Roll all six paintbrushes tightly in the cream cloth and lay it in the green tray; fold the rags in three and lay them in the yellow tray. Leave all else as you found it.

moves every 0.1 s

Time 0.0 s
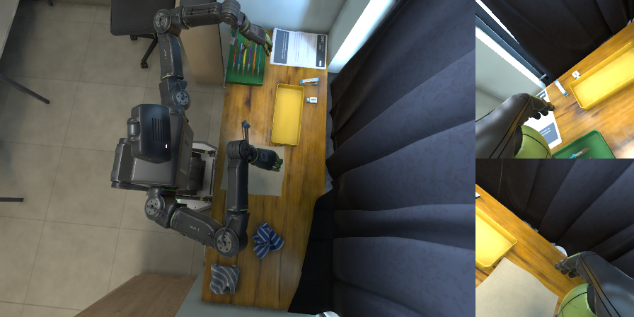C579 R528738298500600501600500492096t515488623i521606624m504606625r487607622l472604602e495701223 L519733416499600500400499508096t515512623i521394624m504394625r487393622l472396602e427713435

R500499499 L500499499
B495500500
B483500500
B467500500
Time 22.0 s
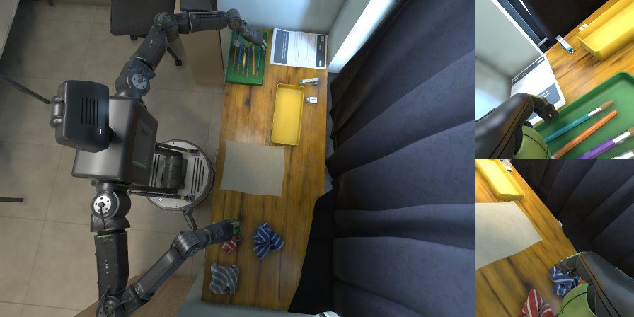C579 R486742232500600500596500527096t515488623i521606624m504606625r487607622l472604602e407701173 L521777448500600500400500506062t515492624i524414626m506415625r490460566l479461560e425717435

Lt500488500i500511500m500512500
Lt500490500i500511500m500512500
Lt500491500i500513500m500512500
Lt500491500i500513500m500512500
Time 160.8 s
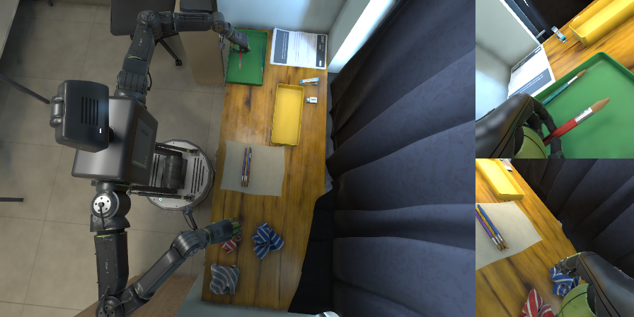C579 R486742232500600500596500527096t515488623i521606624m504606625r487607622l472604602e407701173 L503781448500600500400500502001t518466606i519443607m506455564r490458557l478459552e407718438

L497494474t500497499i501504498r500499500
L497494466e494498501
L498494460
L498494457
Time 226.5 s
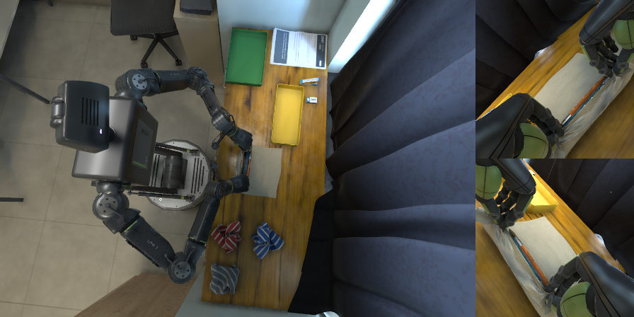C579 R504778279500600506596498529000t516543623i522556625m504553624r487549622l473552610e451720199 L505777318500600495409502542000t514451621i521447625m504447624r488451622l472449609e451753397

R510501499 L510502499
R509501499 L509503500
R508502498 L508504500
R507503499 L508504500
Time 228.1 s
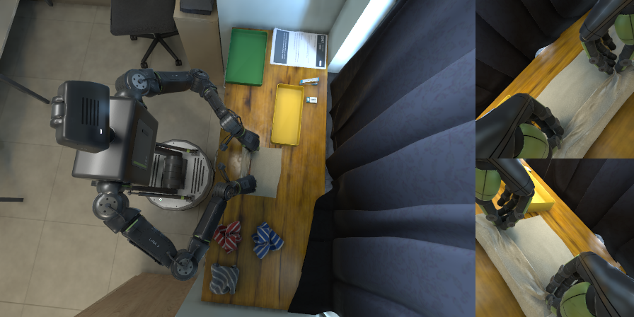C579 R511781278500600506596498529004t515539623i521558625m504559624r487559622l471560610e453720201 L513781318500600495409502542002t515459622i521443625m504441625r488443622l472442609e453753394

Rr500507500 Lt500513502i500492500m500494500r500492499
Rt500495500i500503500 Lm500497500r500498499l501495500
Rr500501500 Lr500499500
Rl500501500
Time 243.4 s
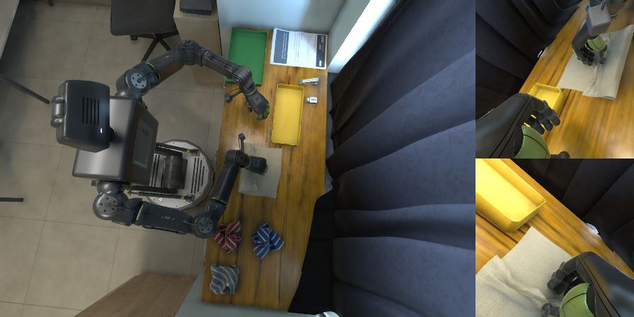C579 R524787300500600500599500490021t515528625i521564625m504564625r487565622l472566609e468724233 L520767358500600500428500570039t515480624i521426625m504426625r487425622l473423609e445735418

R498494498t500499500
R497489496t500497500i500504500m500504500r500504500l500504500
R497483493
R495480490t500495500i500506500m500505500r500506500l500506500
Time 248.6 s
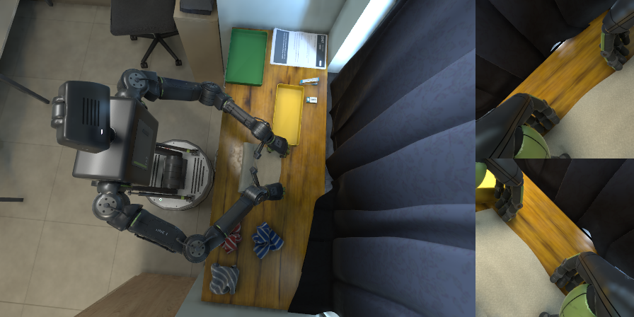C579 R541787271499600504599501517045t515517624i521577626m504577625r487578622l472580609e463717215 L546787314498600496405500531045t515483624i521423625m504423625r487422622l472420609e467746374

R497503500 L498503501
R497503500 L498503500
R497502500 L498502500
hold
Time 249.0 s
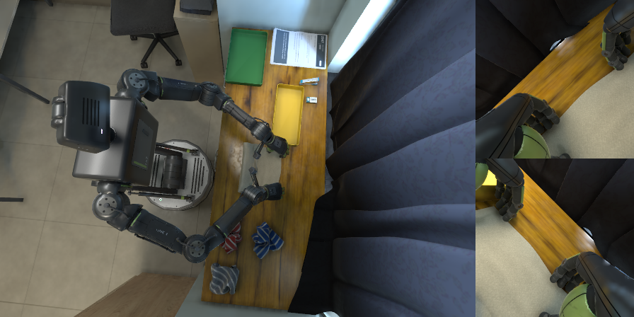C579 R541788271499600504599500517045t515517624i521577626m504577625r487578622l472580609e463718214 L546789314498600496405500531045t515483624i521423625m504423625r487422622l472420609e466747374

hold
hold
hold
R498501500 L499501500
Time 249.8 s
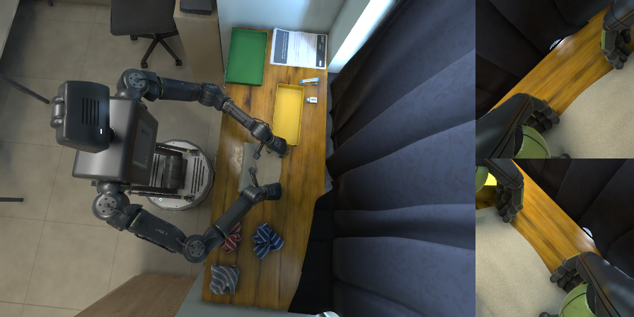C579 R540788271499600504599500517045t515517624i521577626m504577625r487578622l472580609e463718215 L546790314499600496405500531045t515484624i521423625m504423625r487422622l472420609e466747374

R498503500 Lm500499501
R498503500m501501501
Ri501501500 Lm500498501
Li499499500
Rm500502501
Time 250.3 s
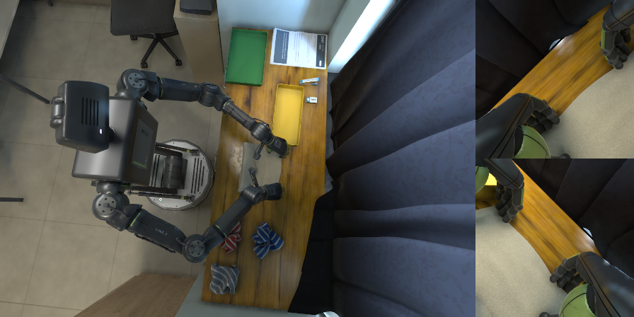C579 R541788271500600504599500517045t515517624i521577626m505577625r487578622l472580609e463718215 L546790314499600496405500531045t515484624i521423625m504424625r487422622l472420609e467747374

Li499498500
Lm500497502
Rm499502501 Li500499501
R498501501499500501500i499501500 Lm501497502
R497500501498500500500 Li501500500
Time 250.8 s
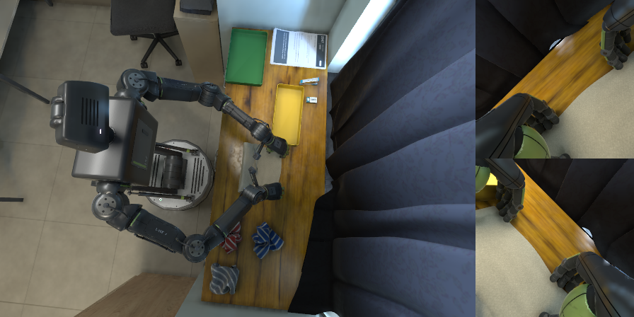C579 R540788271500600503599500517046t515517624i521578626m504578625r487578622l472580609e463718215 L546789314499600496405500531045t515484624i520422626m504424625r487422622l472420609e467747374

R495499500
R494500500i500499500 Lm500496501
R494502501
R496503501 Lm500495501
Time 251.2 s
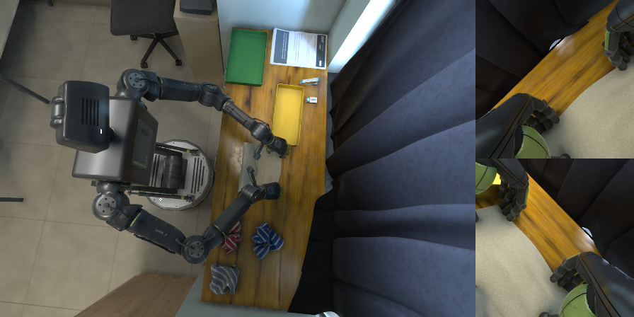C579 R539788271500600503599499517047t515517624i521577626m503579626r487578622l472580609e462718214 L546790314499600496405500531046t515484624i521422625m504424625r487422622l472420609e466747374

R497504500m501499500 Li500501500m500495502
R498504500499500501500
Rm501498500
R498504500
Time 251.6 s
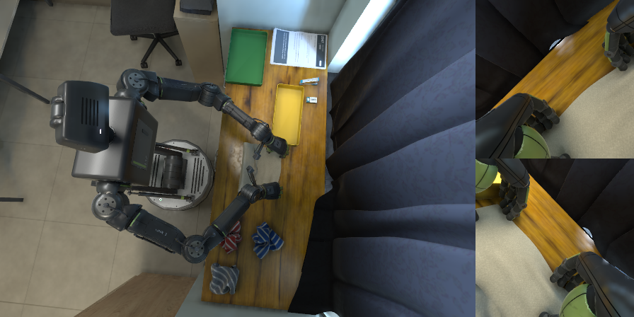C579 R539788271501600502599499517046t515517624i521577626m504579625r487578622l472580609e463718214 L546789314499600496405500531045t515484624i521423625m504423625r487422622l472420609e466747374

Rt500499500
Lm500495502
Rm500499501
hold
Rm500498501
hold
Ri501501500 Lm500494501
Rt501500500
Rm499499500
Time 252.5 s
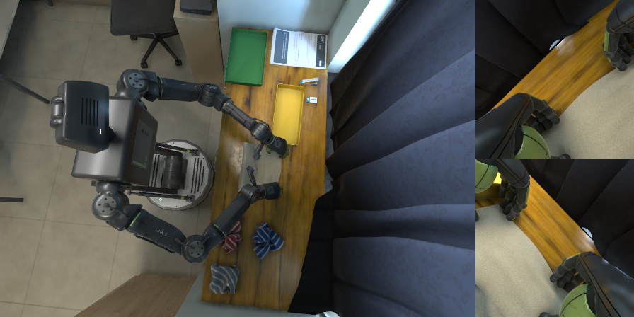C579 R539788271501600502599499517046t515516624i521577626m504577625r487578622l472580609e463718214 L546789314499600496405500531046t515484624i521423625m504422625r487422622l472420609e467747374

Ri499500500 Lm499495502
Ri499500500
hold
L499504501
Rt500503500i500498500r500494500l500493500 Lt500497500i500502500m500499500r500506500l500506500
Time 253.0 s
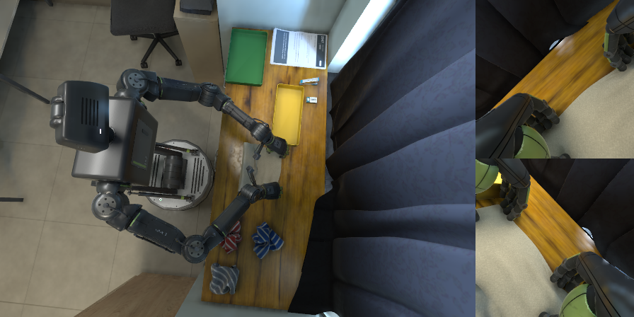C579 R539788271501600502599499517046t515517624i521577625m504577625r487578622l472580609e463718214 L546789314499600496405500531046t515484624i521423625m504422625r487422622l472420609e467747374

R497503500t500507500i500496500m500498500 L498504501500500500500t500492500i500504500m500502500
R496504500t501512498i500494499m501497499 L497504501t500499500i500501500m500501500
Rt501512498i500494499m501496499r500497500l500497500 Lt500495499i500503499m500502500r500502500l500502500
R497503500t501509498i500494499m500496500r500497500l500497500 L497504501t501491499i500505500m500504500r500502500l500502500
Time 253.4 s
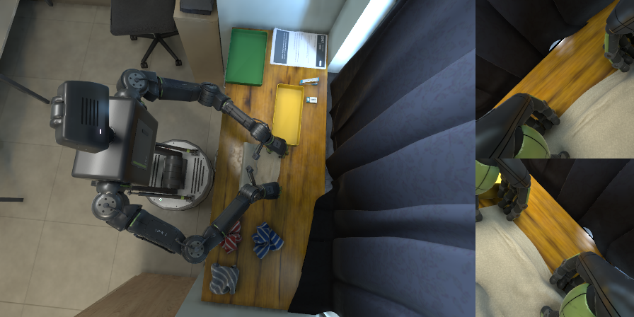C579 R538788271500600502599499517035t516524624i521574625m504574624r487572622l472574609e462718214 L546790314500600496405501531041t515480624i521425625m504423625r487428622l472426609e466747374

R496503500t500505499m500496500r500497500l500497500 L497503501t501489499i500506500
Rt500503500i500495500r500497500l501497500 L496503501t501491499i500504500m500504500r500502500l500502500
R496503499t500503500i500496500m500497500r500497500l501497500 Lt500493499i500505499m500505500r500503500l500504500
Rt500503500i500496500m500497500r500497500 Lt500495499i500505499m500505500r500504500l500504500
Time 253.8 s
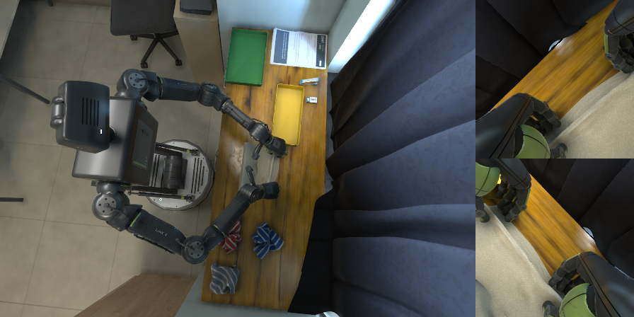C579 R538789272500600502599499517022t516532622i521568625m504570624r487568622l473569609e462718213 L545790313500600496405501531024t516469623i521431625m504428624r487431622l472429609e466748375

R496503499t500503499i500496499m500497500r500497500l500497500 L497503502t500496499i500505499r500504500l500504500
R496504500t500503499i500496499m500497500r500497500l500497500 L496503502t500497499m500503500r500503500l500503500
Ri500496500 Lt500497500i499503500r500503500l500503500
R496503500 L497504501m500502501
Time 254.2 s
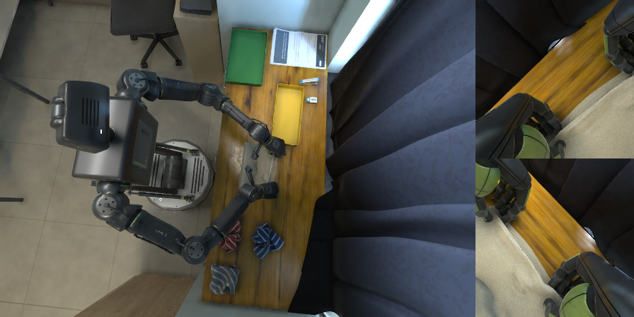C579 R537789272501600502599499517015t516535622i521565624m504566624r487564622l473566609e462718213 L544790313500600496405501531015t516465622i521436624m504433624r487435622l472434609e465748375

Rt500501500r500499500l500499500 L497504501t500498500i500503500m500502501r500502500l500502500
R496504499t500502501i500498500m500498501r500498500l500498500 Lt500498500i500503500m500502501r500502500l500502500
Rt500502500 L497504502t500497499i500503499m500502500r500503500l500503500
R496504499500500501500t500502500i500497500m500498500r500498500l500498500 L496504502m500502500
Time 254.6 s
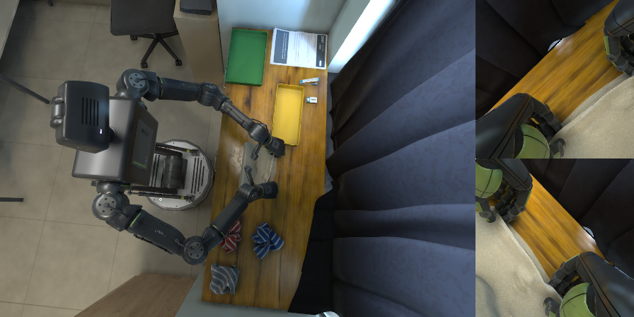C579 R536789272501600502598499517012t516537622i521563624m504564624r487562622l473564609e462718213 L544790313500600496405501531010t516462622i521439624m504436624r487438622l472436609e465748375

Rt500503499i500496499m500498500r500498500l500498500 L496504502i500503500r500502500l501502500
R496504500m500498500r500498500l500498500 Lt500499500
R496504500 L497504502
R496504500r500499500l500499500 L496504502t500499500m500501501r500501500l500501500
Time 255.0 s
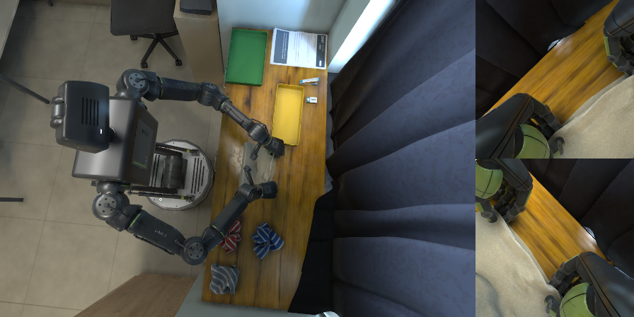C579 R536789272501600502598499517007t516539621i521560624m504562624r487560622l473562609e462718213 L543790313500600496405501531006t516460621i521441624m504438624r487440622l473438609e465748375

L496504502t500498500i500501500r500502500
R496504500 Lm500501501l500502500
Rm500500501 L497505502t500498500i500502500m500501501
R496504500 Lr500501500l500502500
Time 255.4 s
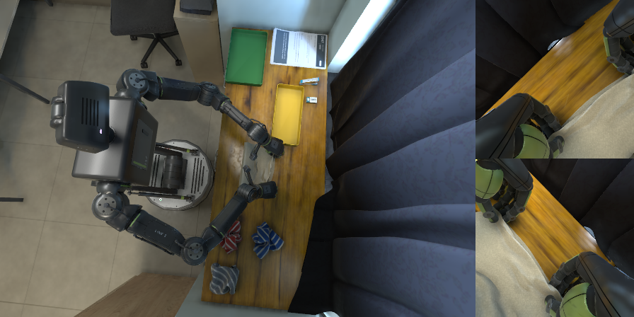C579 R535789272501600502598499517006t516540621i521560623m504561623r487560622l472562609e462718212 L543790313500600496405501531002t516459621i521442624m504440624r487442622l473440609e465749376

Rr500499500 L497504502t500498500i500502500m500501501r500502500
Rm500500501l500499500 Li500502500l500502500
Lt500498500m500501501r500502500
Ri500499501 Lt500497499i500502499m500501500
Rt500501501 Li500503499m500501500r500502500l500501500
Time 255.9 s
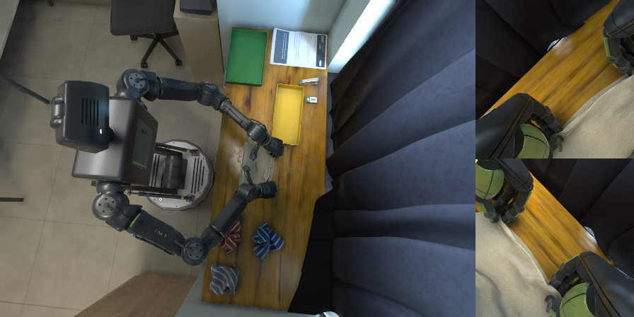C579 R535789272501600502598499517005t516540621i521559624m504560624r487559622l472561609e461718212 L543790313500600496405501531000t516458622i521443624m504442624r487445622l473442609e465749376

R498504499t500501500 Lm500501500l500501500
Rt500502500i500498500m500499501r500499500l500499500
Rt500502499m500499500r500498500l500498500
Rt500504499i500497499m500498500 Lt500495498i499504499m500501500
R497503499t500510496i499494498m500497499 Lt501489496i499507498m500503500
R497502499t501510496i499494498r500499500 L498503502t501488495i499508497m500503499
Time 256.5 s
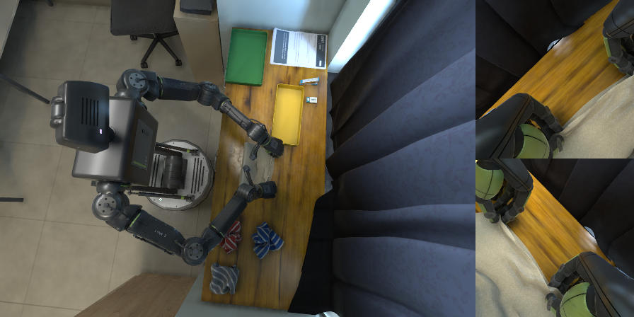C579 R535789272500600502598499517000t517543621i521557624m504558624r487557622l472559609e461718212 L543790313500600496405501531000t516458622i521444624m504443624r487446622l472443609e465749376

Ri499494498l500499500 L498502502t501487495l500501500
R499501499t501509497i500493498m500498500r500499500 Li500509497m500502499r500501500
L498501502
Rt501510497i500492498m500498500r500499500l500499500 L499501502500500500500t501487495l500501500
Rt501510496m500497499r500498500l500498500 Li499510497
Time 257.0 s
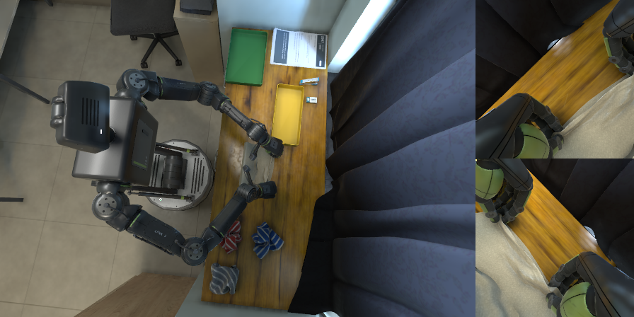C579 R535789272500600502598500517000t516544621i521557624m504556624r487556622l472558609e461718212 L542790313499600496405501531000t516456622i521443625m504446623r487447622l472444609e464749376

Ri499491497 Lm500502500r500501500
Rt501511495m500497499r500498500l500498500 Lt501487494i499511496l500501500
Lr500501500
R499501499 L499501502t501486494i499511496r500501500l500501500
R499500499 L498499502
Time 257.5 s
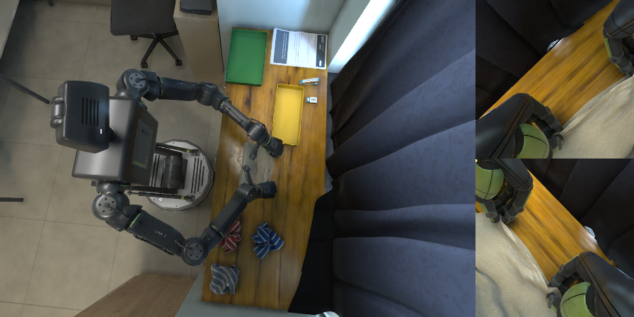C579 R535789272500600502598500517000t516545621i521557624m504555623r487553622l472555609e461718212 L542790313499600495405501531000t516456622i521443625m504447623r487448622l472446609e464749376

R498498499i500490497 L498497502m500502499
R497495499 L497493501
R497491500 L497488500
R496488500t501512495m500497499r500499500l500499500 L495485501
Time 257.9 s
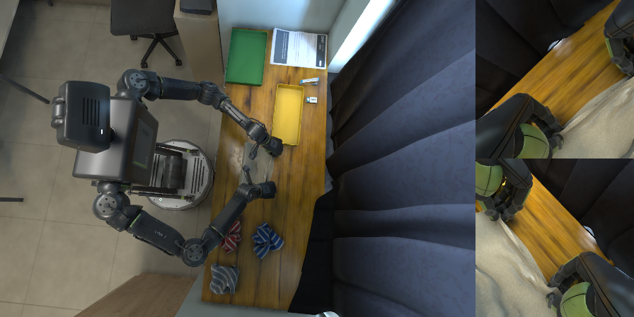C579 R534787272500600502598500517000t516545621i522557625m504555623r487553622l472555609e461717211 L541787314499600496405501531000t516456622i521443625m504447623r487448622l472446609e465748377

R495486500 L494484501
R495486500 L493484501
R494486501i498490496 L493483501
R493487501 L492484501
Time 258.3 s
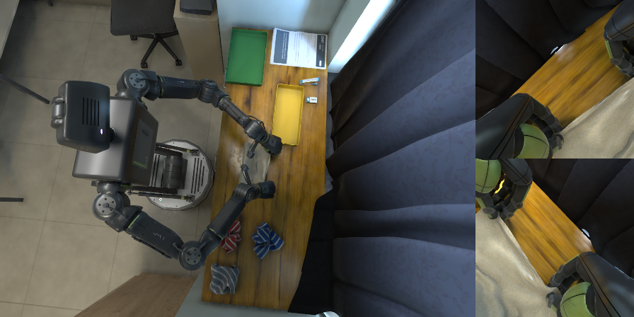C579 R532782272500600502598500517000t516545621i521557625m504554624r487552622l472554609e461715209 L539781314499600496405501531000t516456622i521443625m504447623r487448622l472446609e465747379

R492487500 L491485501
R491488500t502512495 L490486501
R491488501 L489486501
R490489501 L488487501
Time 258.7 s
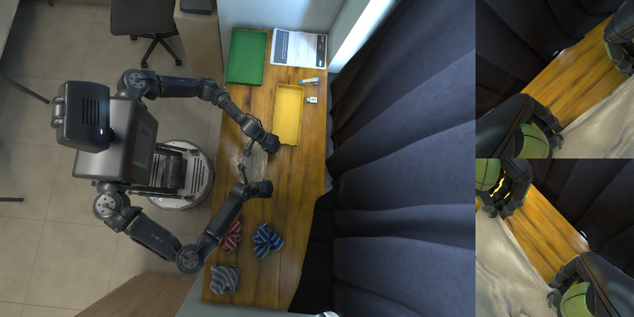C579 R529777272500600502599500517000t515545621i520557625m504554624r487552622l472554609e459712207 L535775314499600496405501531000t516456622i521443625m504447623r487448622l472446609e465747381

R489489501 L487488501
R488490501 L486489501
R488492501 L485490501
R487493501 L485492501
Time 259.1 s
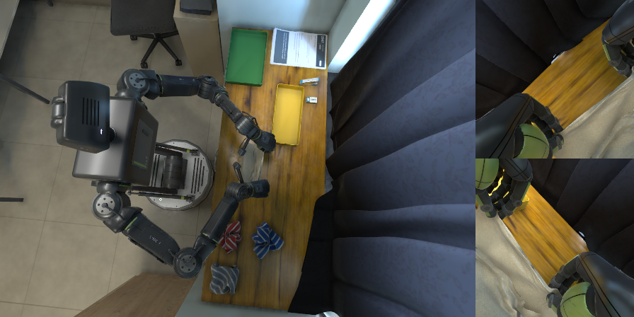C579 R524773273500600502598500517000t515545621i520557625m504554624r487552622l472554609e458710205 L530770314500600496405501531000t516456622i521443625m504447623r487448622l472446609e464747383

R487493501 L484493502
R486494501 L484494502
R486495501 L484494501
R486496501 L483495501
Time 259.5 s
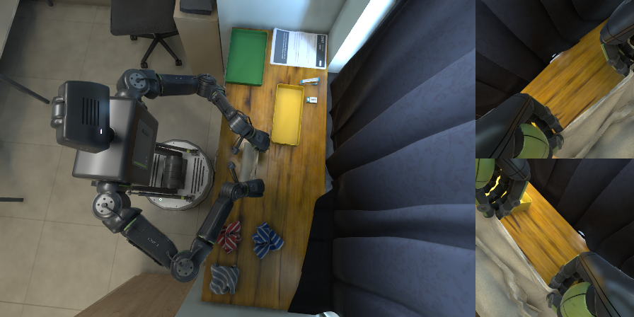C579 R518771273500600502599500517000t515545621i520557625m504554624r487552622l472554609e456709202 L523768315499600496405501531000t516456622i521443625m504447623r487448622l472446609e462748386

R486497501 L483497502
R488498501 L485498502
R489499501 L488498501
R492499501 L491499501
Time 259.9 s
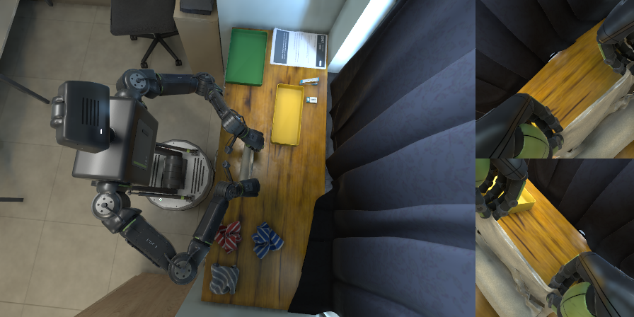C579 R513770274500600502599500517000t515545621i520557625m504554624r487552622l472554609e455709200 L517767315499600496405501531000t516456622i521443625m504447623r487448622l472446609e460749388

R494499501 L494499501e500498503
L496499500
R498499500
hold
